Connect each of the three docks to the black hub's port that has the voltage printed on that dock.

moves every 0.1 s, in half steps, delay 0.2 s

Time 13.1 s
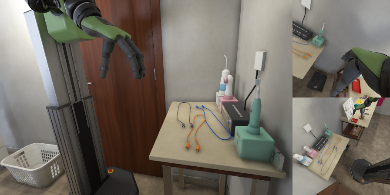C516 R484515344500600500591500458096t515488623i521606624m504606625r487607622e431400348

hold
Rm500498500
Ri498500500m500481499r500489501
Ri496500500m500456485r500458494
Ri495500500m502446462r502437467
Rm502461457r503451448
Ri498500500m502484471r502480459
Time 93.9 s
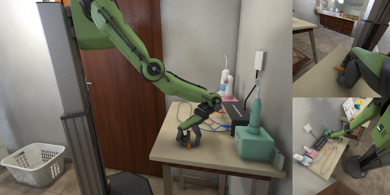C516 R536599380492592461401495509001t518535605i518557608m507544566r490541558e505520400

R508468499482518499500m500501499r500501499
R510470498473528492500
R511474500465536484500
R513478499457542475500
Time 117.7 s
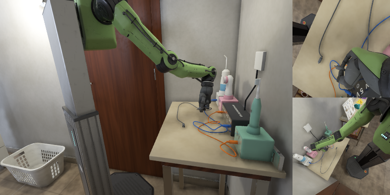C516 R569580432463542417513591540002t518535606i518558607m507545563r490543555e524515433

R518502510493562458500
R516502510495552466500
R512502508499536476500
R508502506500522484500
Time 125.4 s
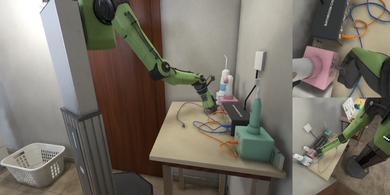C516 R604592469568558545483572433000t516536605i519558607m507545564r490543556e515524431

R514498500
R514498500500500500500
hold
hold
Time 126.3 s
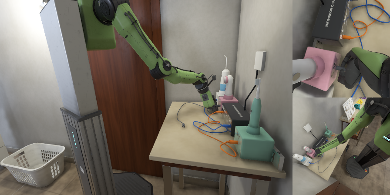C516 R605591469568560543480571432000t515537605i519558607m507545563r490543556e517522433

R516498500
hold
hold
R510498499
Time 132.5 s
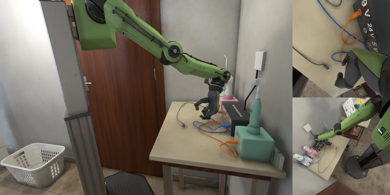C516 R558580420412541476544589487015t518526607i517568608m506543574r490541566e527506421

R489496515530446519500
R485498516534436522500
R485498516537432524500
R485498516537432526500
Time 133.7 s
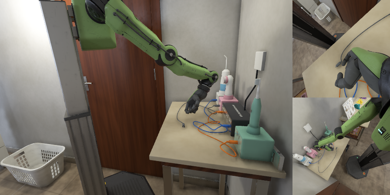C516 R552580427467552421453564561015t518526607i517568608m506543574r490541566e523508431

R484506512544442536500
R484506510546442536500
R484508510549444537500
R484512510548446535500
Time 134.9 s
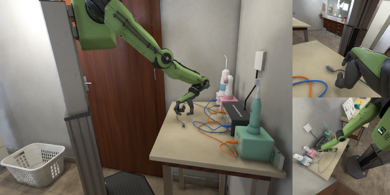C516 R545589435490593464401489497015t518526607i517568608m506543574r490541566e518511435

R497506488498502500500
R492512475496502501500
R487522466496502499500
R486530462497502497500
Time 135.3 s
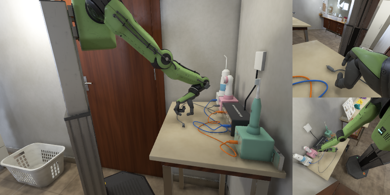C516 R545589434490593464401488497015t518526607i517568608m506543574r490541566e518511434

R487532466499502494500
R492530477500500492500
R495526489502500491500
R497520497502500493500
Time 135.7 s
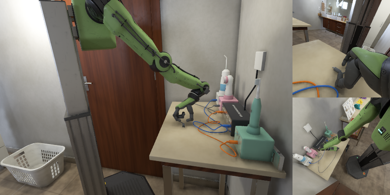C516 R542595426492592462400491499015t518526607i517568608m506543574r490541566e516515430

R498510499
hold
Rt499500500
R500502500500500500500
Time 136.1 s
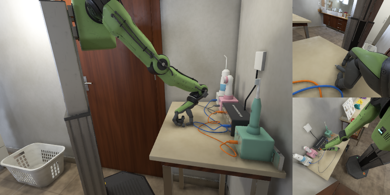C516 R542599425496593463400495499014t518526606i517568608m506543574r490541566e513517428

Rt499503501i500496500
Rt499504501i500495500
Rt500504501i501495500
R496502499i501495500
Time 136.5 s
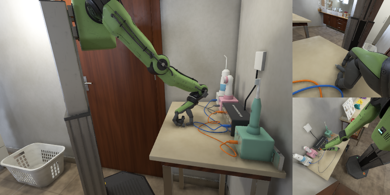C516 R542599425496593463400496499013t518527606i517567608m506543574r490541566e513517428

Ri501495500
Rt499502500i500495500
Rt499503500i500495500
Rt499504500i500495500
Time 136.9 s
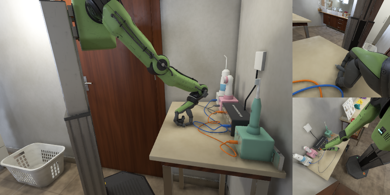C516 R542599425497593463400496499006t518531606i518561608m506543574r490541566e513517428

Rt499500500i500499499
Rt500502499i501496498m500500499r500500499
Rt500505498i501494497m500500497r500500497
Rt500507497i501493496
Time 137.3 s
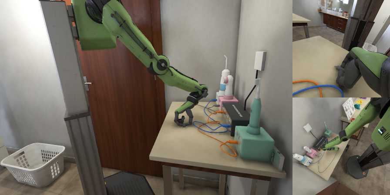C516 R542599425496593463400496499003t518532607i518557609m506543574r490541566e513517428

Rm500500497r500500497
Ri501493497m500500497r500500497
Rt500505498i501494497m500500497r500500497
Rt500503499i501496498m500500497r500500497
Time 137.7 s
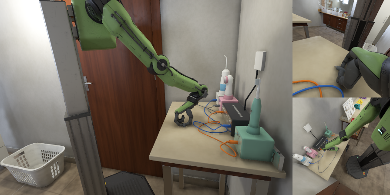C516 R542600424496593463400495499001t518534606i519556608m506543571r490541563e513517428

Ri501495498m500500497r500501497
R500500500t500504498i501494497m500500497
R500490500499500504500t500505498i501493497m500500497r500501497
R502480500496502507500t500506497i501492496m500501498
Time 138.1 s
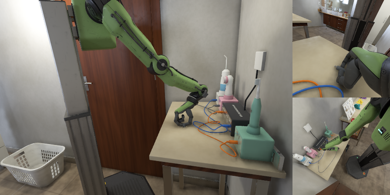C516 R541599425496593463400495499001t518534606i519557608m506543567r490541559e513517428

R508470500488512501500t500504498i501494497m500501498r500501498
R512468499480520495500t500503499i501496498m500501500r500501500
R512470499472530486500m500500501r500500501
R514474499466536480500m500500502r500499502
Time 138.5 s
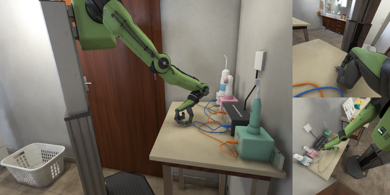C516 R542596424493591459400493503002t518534606i518556608m506544564r490542556e515516429

R516478498462544472500m500500502r500499502
R518482498458550465500
R516484498457556461500
R518486498457558459500
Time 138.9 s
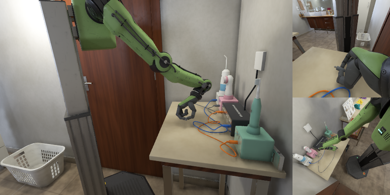C516 R545589423492580440405511528002t517534606i519557609m506544565r490542558e516515429

R520488497459560459500i501494497
R519488495463562458500t501504498
R517490496465562459500t500503499i500495498
R516492496465564459500i501495498
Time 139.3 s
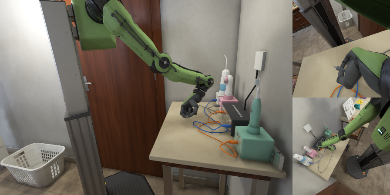C516 R549586422483561423433550555002t517534606i519557609m506544566r490542559e516515427

R517490496467568459500t500504498i501494497
R517492494469568460500i501495497
R517494494472568462500i501494497
R517492494472570462500t501505498m500500499r500501499
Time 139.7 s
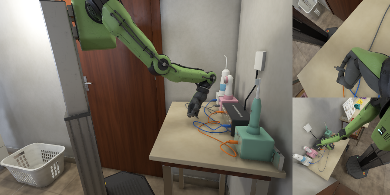C516 R552583421461549422482579559002t517534607i519557609m506544566r490542559e514518423

R515492494474570463500i501493496m500500498r500501498
R515494494476570463500t501506497i501492496
R515496494478572462500i501493496m500500498
R515496492480572462500t501505498i501494497r500500499
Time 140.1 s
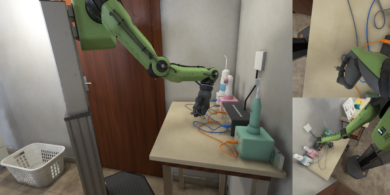C516 R555581420438549439533587537002t517534607i518556609m506544565r490543558e512519418

R515496492484572459500t501503499i501495498m500500501r500500501
R513496493487572458500m500500502r500499501
R513498493491572457500m500500503r500499502
R511498495495570456500i501495497
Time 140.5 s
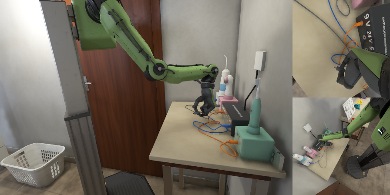C516 R558581420429563468567574497002t517534607i518556609m506544563r490543557e508522412

R511500495499570455500
R513502493503570454500
R513504495507570455500
R513504495512572458500
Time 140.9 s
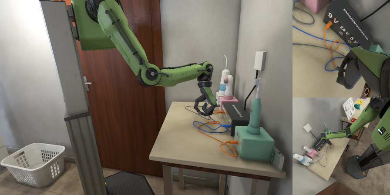C516 R562582420449586503574546451002t517534607i519556609m506544566r490542558e497527403

R513506495516572459500
R513508495519572462500
R516510496523574468500
R517512496526576471500
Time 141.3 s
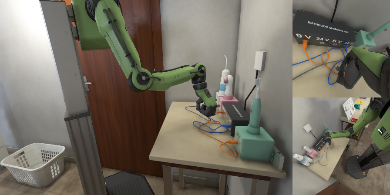C516 R566583420482595527555532423002t517534607i519556609m506544566r490542559e491529398

R518516498526576473500r500500501
R518518498527574477500t500505498i501494497
R520520497524568482500m500500499r500500499
R519522495519556487500m500500498r500501498
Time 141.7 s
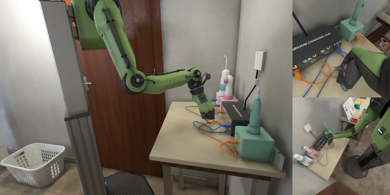C516 R571585420524587542515540410002t517534607i519556609m506544566r490542559e486530396

R519522495513536495500t501504498i501495497
R516522496504518501500m500500501r500500501
R510514498
hold
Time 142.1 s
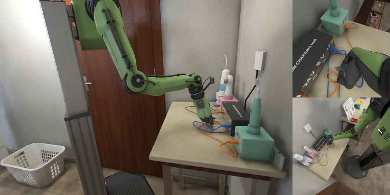C516 R576590419549577540483553417002t517534607i518556609m506544565r490543557e487531398

R498500500500500500500
hold
R500500500500502500500
R510500498499506504500
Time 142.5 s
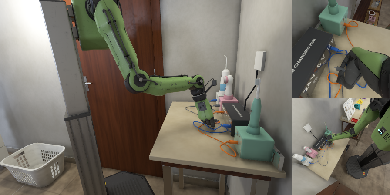C516 R577591419549578539481553418002t517534607i518556609m506544566r490542559e489530399

R519498495500510506500
R523498494499508504500
R525500492
R522500490498500500500
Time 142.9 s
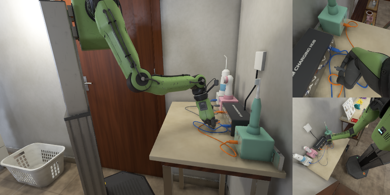C516 R579591418549579537476553419002t517534607i518556609m506544566r490542559e492529401

R518500491
R513500495
R510498498
Rm500500501
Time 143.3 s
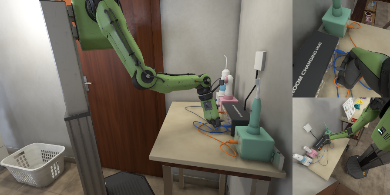C516 R584592416549580535474552418002t517534607i518556609m506544566r490542559e496528402

hold
Rt501505498i501494497m500500499r500500499
Rt501506497i501493496m500500498r500500498
Rt501507497m500500497r500501498
R507500496498498500500i501492496m500501498r500501498
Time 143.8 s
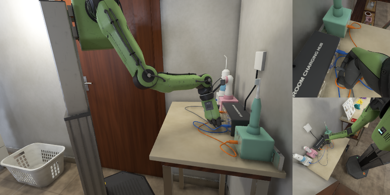C516 R585592416549580535474552418002t517534607i518556609m506544566r490542559e497527402

R509498496
R511498495i502492496
R516498496
R517498496
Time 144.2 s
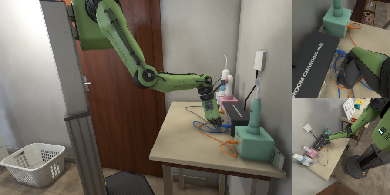C516 R585592416549580534473551418002t517534607i518556609m506545563r490543556e498527402

hold
R505502497
hold
hold
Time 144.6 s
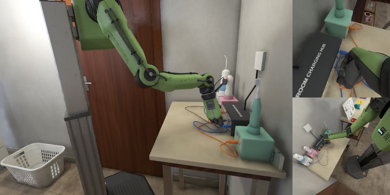C516 R586591416549580534473551418002t517533607i519555609m506545563r490543556e499526403

R505504495t501512494i502489492
R507504494t502517490i503484488
R509506496499498502500t502518490
R511506495i504484488
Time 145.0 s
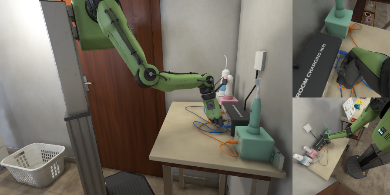C516 R587591416549580534473551418002t517533607i519555609m506545563r490543556e499526403

R513504495m500500499
R515504494
R517504494
R519504493
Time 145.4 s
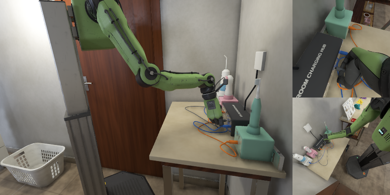C516 R587591415548581533472550418001t517534607i518555609m506545563r490543556e501526403

hold
R519504495
hold
R519504493
